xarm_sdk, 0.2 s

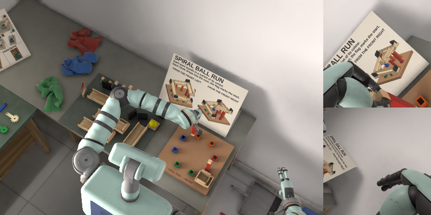R 457 -463 1043, 49 29 -82, 71 41 57, 81, tips 13 -10 103, 18 89 104, 3 90 105. L 562 -25 950, 0 1 -100, -100 2 1, 4, tips 13 -27 104, 13 -50 105, 5 -38 53. Base. Camera -203 -299 2501, 42 25 -87, 53 -85 1
right.set_servo_cartesian([457.0, -462.6, 1042.5, 145.2, -0.1, 120.0])
right.set_gripper_position(850)
right.move_thumb(12.6, -10.4, 103.3)
right.move_index(17.8, 89.1, 104.2)
right.move_middle(3.4, 89.5, 105.2)
left.set_servo_cartesian([561.7, -25.4, 950.2, 179.7, 0.4, -90.9])
left.set_gripper_position(46)
left.move_thumb(12.6, -27.1, 104.3)
left.move_index(13.1, -50.4, 104.9)
left.move_middle(5.4, -37.9, 53.1)
base.move(0.0, 0.0, 0.0)

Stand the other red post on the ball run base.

right.set_servo_cartesian([456.9, -462.4, 1042.7, 145.2, 0.0, 120.1])
right.move_thumb(12.6, -10.2, 103.3)
right.move_index(17.8, 89.0, 104.3)
right.move_middle(3.4, 89.4, 105.3)
left.set_servo_cartesian([553.0, -78.4, 950.6, 179.9, 0.1, -91.0])
left.set_gripper_position(0)
left.move_thumb(13.8, -40.4, 100.2)
left.move_index(14.9, -38.1, 100.0)
left.move_middle(5.3, -37.9, 53.0)
base.move(0.0, -0.1, 0.0)
